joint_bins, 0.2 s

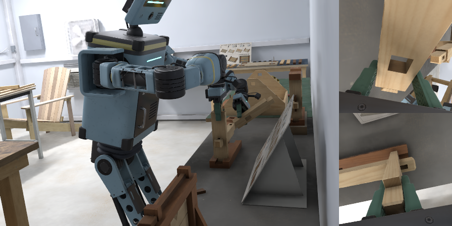R joints 98 31 -85 111 -94 94 -99, 413 -99 199, 1 0 -100, -2 -100 0, 22. L joints 57 69 -64 92 128 -56 -18, 435 310 85, 11 -77 -62, -29 -63 73, 56. Torso joints 492. Base. Camera 739 -1560 561, -33 92 -22, 94 32 -9

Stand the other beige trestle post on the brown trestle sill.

128 128 128 128 128 128 128 23 118 120 138 133 129 127 69 99 128 128 128 128
